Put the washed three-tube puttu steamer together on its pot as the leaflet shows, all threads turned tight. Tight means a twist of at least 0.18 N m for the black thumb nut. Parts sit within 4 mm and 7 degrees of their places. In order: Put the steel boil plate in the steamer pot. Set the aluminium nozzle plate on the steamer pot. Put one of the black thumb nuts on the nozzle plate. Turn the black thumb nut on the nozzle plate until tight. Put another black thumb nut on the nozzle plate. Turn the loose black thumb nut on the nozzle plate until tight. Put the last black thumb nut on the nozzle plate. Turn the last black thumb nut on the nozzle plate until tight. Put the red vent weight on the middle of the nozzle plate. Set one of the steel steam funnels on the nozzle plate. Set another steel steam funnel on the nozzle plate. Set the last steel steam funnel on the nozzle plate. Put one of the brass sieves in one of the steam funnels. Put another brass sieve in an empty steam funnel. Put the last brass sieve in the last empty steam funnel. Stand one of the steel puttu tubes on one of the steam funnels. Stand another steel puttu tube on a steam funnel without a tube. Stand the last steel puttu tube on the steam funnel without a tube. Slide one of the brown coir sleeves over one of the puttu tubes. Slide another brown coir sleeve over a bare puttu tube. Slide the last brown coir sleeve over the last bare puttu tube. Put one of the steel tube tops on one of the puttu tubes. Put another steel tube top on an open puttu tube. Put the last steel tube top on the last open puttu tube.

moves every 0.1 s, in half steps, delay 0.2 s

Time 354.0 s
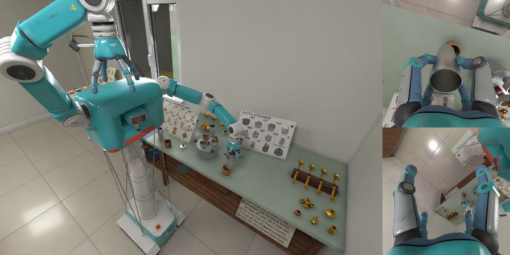C533 R447543387501600501561499579126t500427623i572500623m500572623r428500623e386526383 L569694469500600500406500465044t500529622i530500623m500471622r472500622e532625527

hold
hold
hold
hold
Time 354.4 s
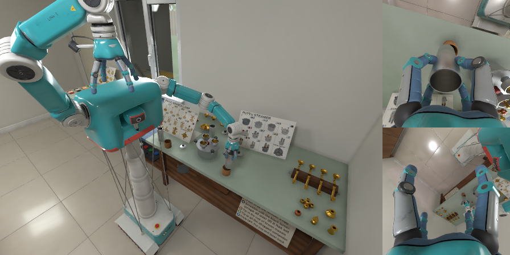C533 R447544386500600501561499579126t500427623i572500623m500572623r428500623e383526385 L568695469500600500406500465044t500529622i530500623m500471622r472500622e530625530

hold
hold
hold
hold
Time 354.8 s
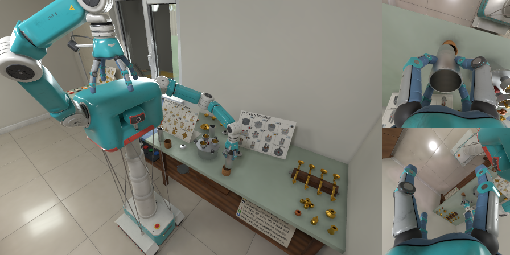C533 R446544387500600501561499579126t500427623i572500623m500572623r428500623e384526385 L568695469500600500406500465044t500529622i530500623m500471622r472500622e530625530

L498482504
L498466508
L494448520
L489438537
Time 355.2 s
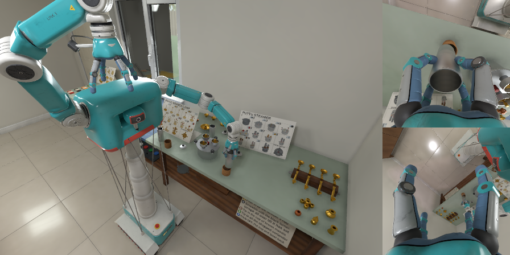C533 R446544387500600501561499579126t500427623i572500623m500572623r428500623e384526385 L568693470500600500406500465044t500529622i530500623m500471622r472500622e530625530

L483436561
L479440582i462499478m499536479r536499479
L475446598
L471454609
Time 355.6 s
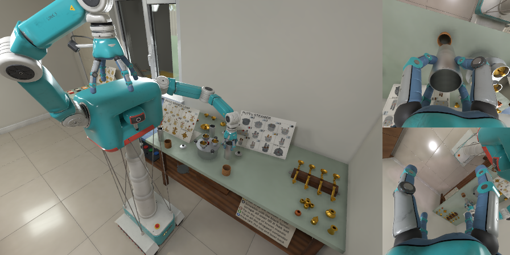C533 R446544387500600501561499579126t500427623i572500623m500572623r428500623e384526385 L565680480500600500406500465044t500529622i530500623m500471622r472500622e532619541

L470462615i462499478m499536479r536499479
L470470615i462499478m499536479r536499479
L471476614i462499478m499536479r536499479
L472482607i462499478m499536479r536499479
